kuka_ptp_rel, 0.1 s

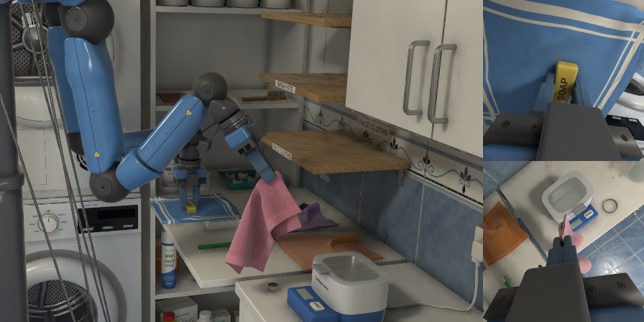R joints 32 2 140 1 -104 -1, 430 -428 293, 52 -30 -80, -50 -87 0, 4. L joints -1 1 95 0 -96 -91, 441 210 17, 0 -1 -100, -100 3 0, 29. Torso joints 804. Base. Camera -122 -1687 677, 35 90 -25, 94 -35 3

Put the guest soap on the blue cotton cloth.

R: GRIP(2.2)
L: GRIP(44.3)
